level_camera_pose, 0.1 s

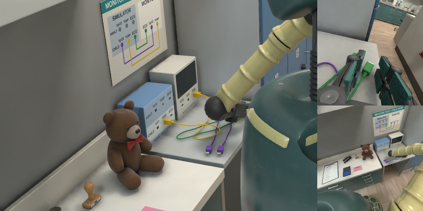R 250 865 1832, 54 41 74, 80 0 -59, 32. Base. Camera 905, -4 41 91, 99 10 0
R563716708554541574580500441032 B500500500

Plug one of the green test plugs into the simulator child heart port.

R563717709
